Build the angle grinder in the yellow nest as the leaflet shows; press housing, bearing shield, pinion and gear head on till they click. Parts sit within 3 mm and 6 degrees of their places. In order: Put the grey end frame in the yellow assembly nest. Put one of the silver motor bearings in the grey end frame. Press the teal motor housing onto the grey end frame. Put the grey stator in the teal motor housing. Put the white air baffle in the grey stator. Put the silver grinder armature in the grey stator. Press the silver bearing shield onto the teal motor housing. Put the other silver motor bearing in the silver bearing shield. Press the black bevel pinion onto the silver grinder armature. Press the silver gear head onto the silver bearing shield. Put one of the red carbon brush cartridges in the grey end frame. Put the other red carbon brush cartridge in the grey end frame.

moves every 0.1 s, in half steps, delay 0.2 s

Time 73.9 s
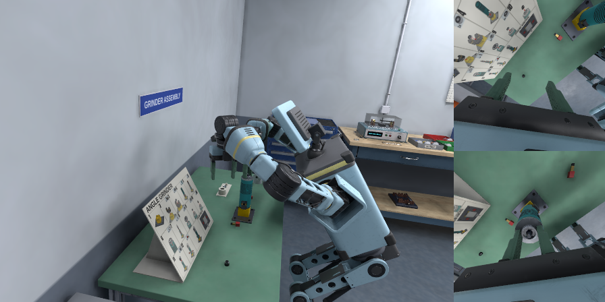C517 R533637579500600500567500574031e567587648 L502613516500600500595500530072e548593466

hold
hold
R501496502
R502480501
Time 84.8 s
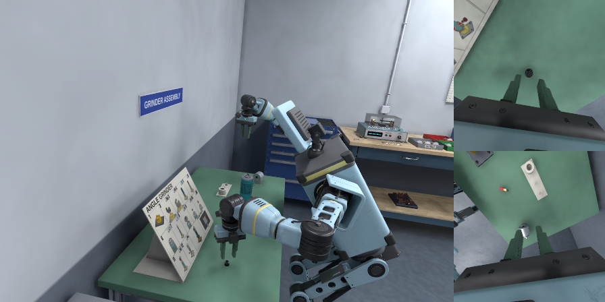C517 R534612669500600500413500549028e597591695 L511679482500600500595500531034e571625435

L499512502
L497524503
L497532503
L498536501
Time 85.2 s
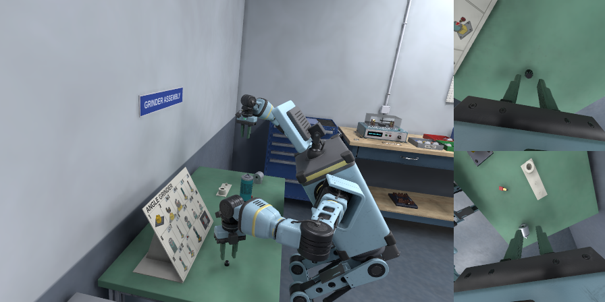C517 R534612669500600500412500548028e597591695 L511681483500600500595500531034e571625435

L500530500502500501500
L500520500
L500510500
hold
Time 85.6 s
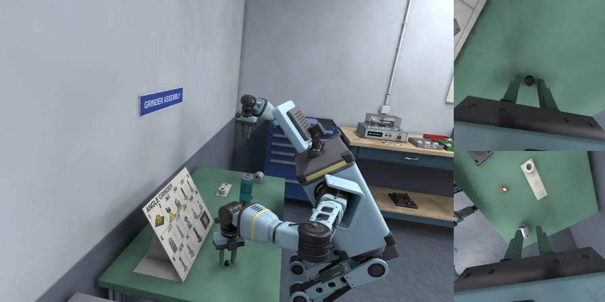C517 R534612669500600500412500548028e597591695 L510688483500600500595500531034e571626435

hold
L500500500500500500477
hold
hold
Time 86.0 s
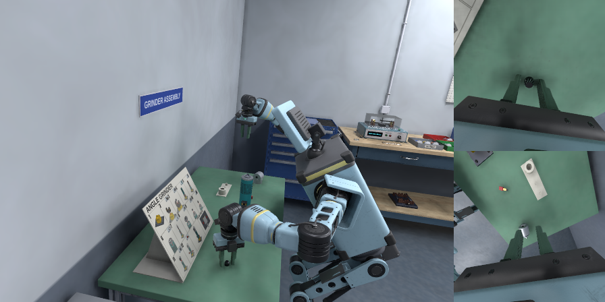C517 R534612669500600500412500548028e597591695 L510688483500600500595500531033e571627435

hold
hold
L500500500500500500492
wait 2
L500478500
L500456506
L503436532e485478508
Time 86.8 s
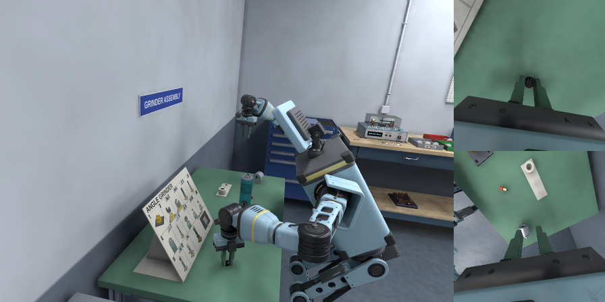C517 R534612669500600500412500548028e597591695 L510688483500600500595500531018e571626435

L505428560e468470522
L506426587e452466536
L507430602e440466547
L509428609e438462555
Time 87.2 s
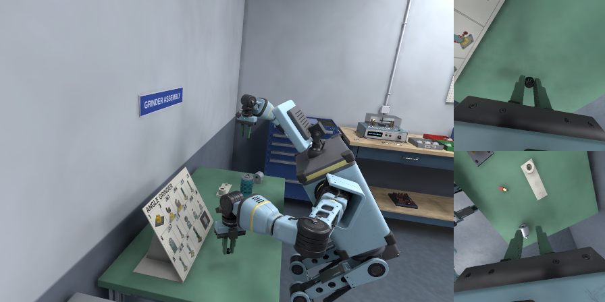C517 R534611669500600500412500548028e597591695 L511674492499600500595500531018e565621439

L509428611e441456560
L509428609e442452568
L508428609e444454575
L508430609e448454583
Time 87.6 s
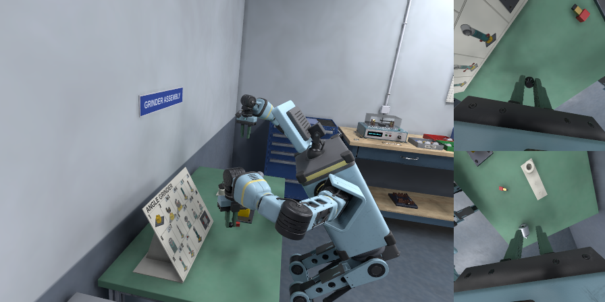C517 R534612669500600500412500548028e597591695 L513661512500600500595500531018e555614448

L507430611e455450589
R500500500 L509430611e462450593
L509428611e471446600
L509432611
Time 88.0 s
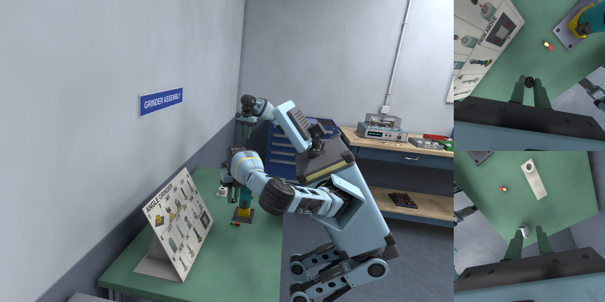C517 R534612669500600500412500548028e597591695 L515643539500600500595500531018e542601471

L508436613
L509446617
L510458620
L511476618e503476616
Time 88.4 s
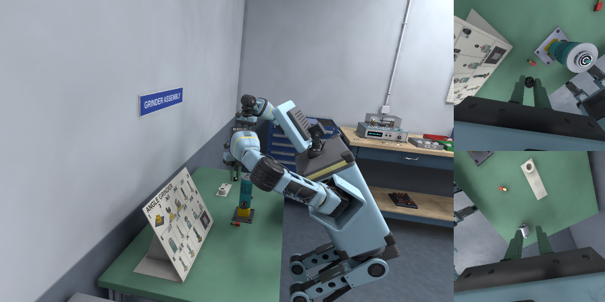C517 R534612669500600500412500548028e597591695 L517629563500600500595500531018e538592495

L509496609e506488606
L505506583e506498579
L503508553
L501504523
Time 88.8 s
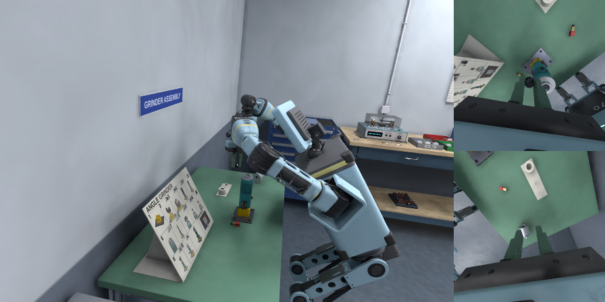C517 R534612669500600500412500548028e597591695 L519625588500600500595500531018e539589517

L500502506
hold
hold
B499500500
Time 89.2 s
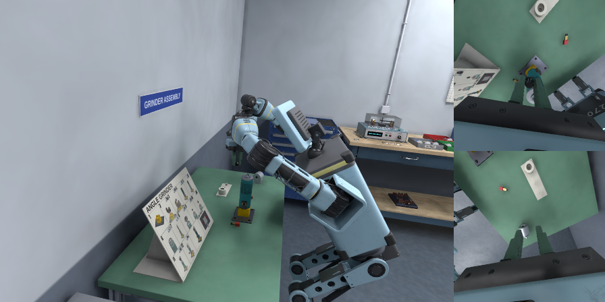C517 R534612669500600500412500548028e597591695 L519626592500600500595500531018e539589520

B492505500
B480513500
B468521500
B464524500
B468520500
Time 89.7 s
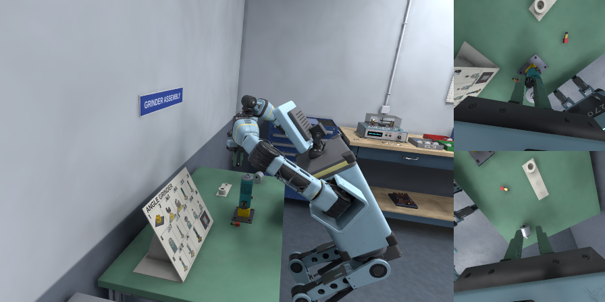C517 R538612665501600500413501548028e604591688 L523626589501600500595500531018e545589514

B481512500
hold
hold
hold
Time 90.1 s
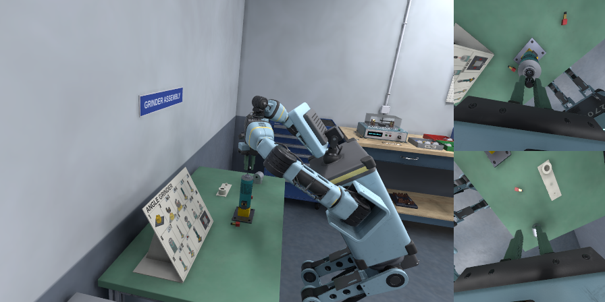C517 R549611654500600501412500548028e611591681 L534625578499600501595500531018e553589506

hold
hold
hold
hold
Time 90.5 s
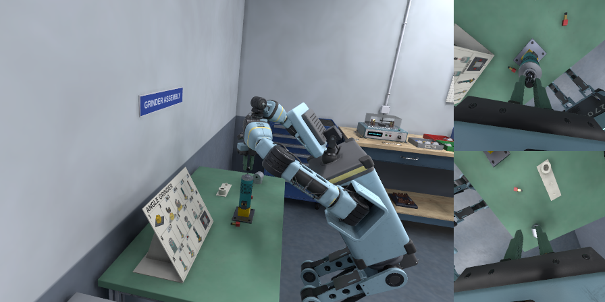C517 R547612655500600500413500548028e611591681 L533626579500600500595500531018e553589506

L499514502
L501524502
L502528501
L500524500501500502500
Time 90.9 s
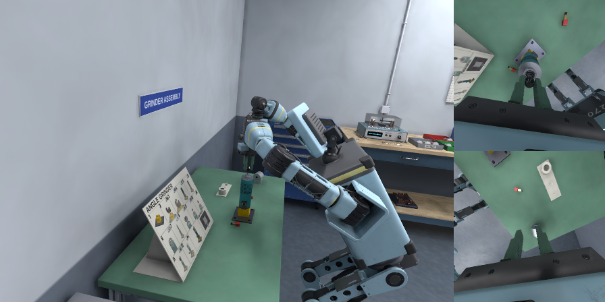C517 R548612655500600500412500548028e611591681 L533627579500600500595500531018e553589506

L500522500
L500518500500500500500
hold
hold
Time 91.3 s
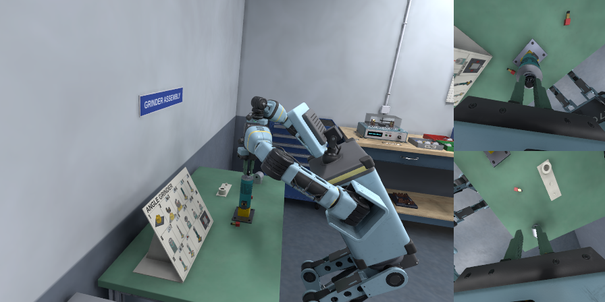C517 R548612655500600500412500548028e611591681 L533632579499600501595501531018e551591505

L498508499
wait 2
L500504500
L498500499500500500514
L498500499500500500511
hold
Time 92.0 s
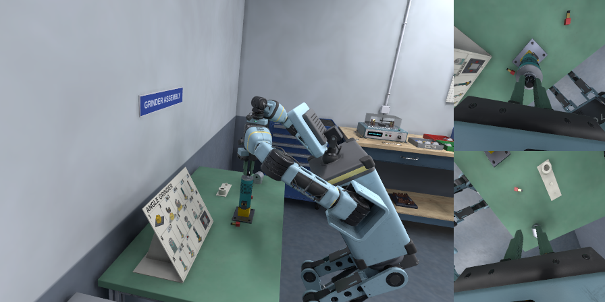C517 R548612655500600500412500548028e611591681 L533632579499600501595501531019e551592505

hold
R501502502500500500540 L500496500
R503514509500500500540 L500480500
R507532519500500500540 L501462498500502500500
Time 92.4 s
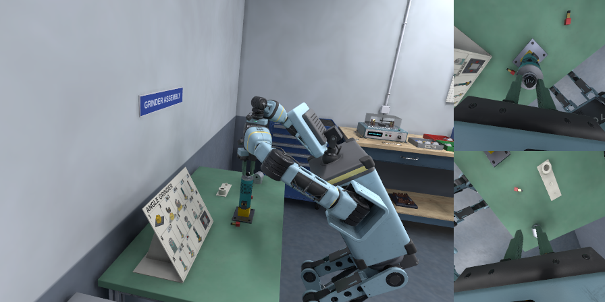C517 R548612655500600500412500548028e611591681 L533632579499600501595501531029e551592505

R515556534500500500534 L498450487500510500500
R522578546 L492450471500522500500
R523592555 L485460444500540500500
R525596557e551548540 L480474419498558499500
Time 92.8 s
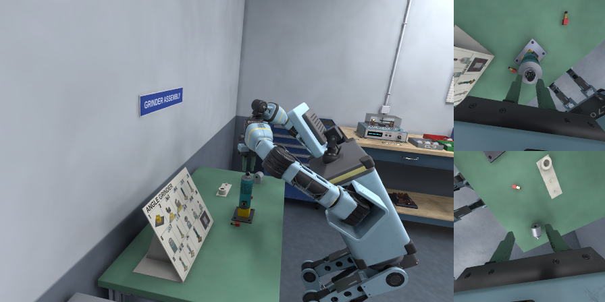C517 R549618659500600500412500548071e614595685 L533625578499600501596501528029e552589505

R525598557 L476478397499574498500
R527598558 L473476386501582498500
R526600560500502500500 L471474381500586500500e504510409
R527600558 L472476381498586499500
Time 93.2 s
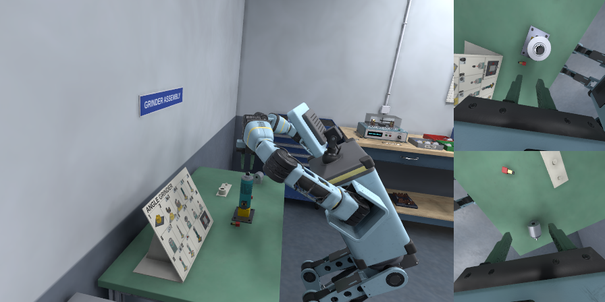C517 R555639671500600500412500548076e625607694 L529618561500600501599500487029e551590492

R524592553 L474476382498586499500
R521580548 L472480383498584499500e520504427
R515558534 L471486385498584499500e529490429
R510538522 L475490388498582499500e535488431
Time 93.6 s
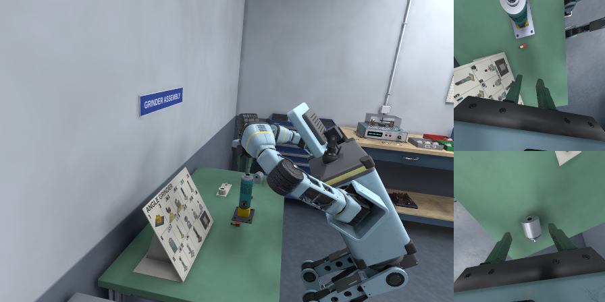C517 R561660683500600500413500549076e635617699 L523613536500600501572501431029e553593473

R505518512 L478502400500574500500e531498438
L479512415500562500500e524508449
L485514439498546499500e515512465
R500500500 L489510459498532499500e509510478
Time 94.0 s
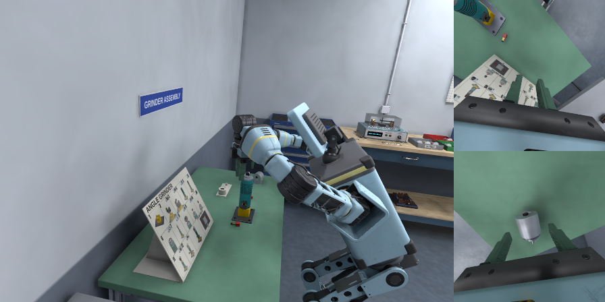C517 R563669689500600500413500549076e639620700 L518611512500600501521501402029e560592458

L496506480500516500500
hold
hold
L499500502498500499500
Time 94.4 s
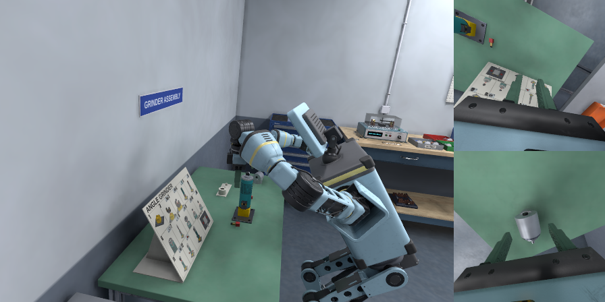C517 R563669689500600500413500549076e639620700 L515614502500600500496500400029e562594452

hold
R500506500
R503524497500498500500
R505542497
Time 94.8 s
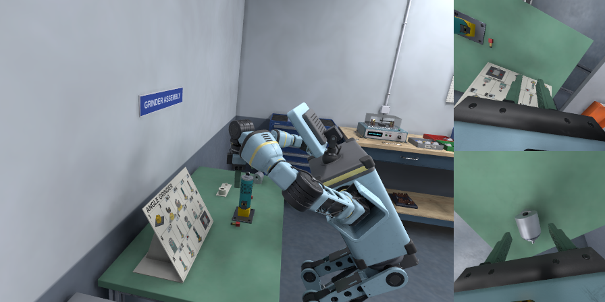C517 R563669689500600500413500549076e639621700 L515614503500600500496500400029e562594453

R502554499 L500500500
R500554500
R500540500
R500524500
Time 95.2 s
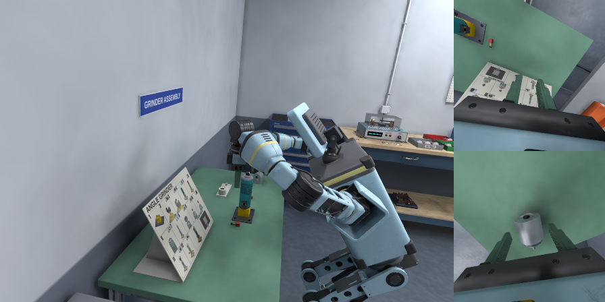C517 R564678688500600500412500548076e640623700 L515614503500600500496500400029e562594453

R500512500
hold
hold
R500500500500500500472
